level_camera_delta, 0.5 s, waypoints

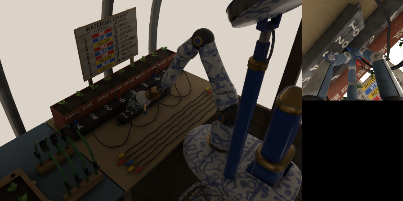R -132 960 1184, -73 64 24, -61 -77 20, 1, tips 0 -2 144, 11 3 146, -11 5 146. Base. Camera 1037, -1 62 79, 100 1 0

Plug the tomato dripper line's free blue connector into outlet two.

R500503501489500499505t500511493i478490486m521489486 B500500500
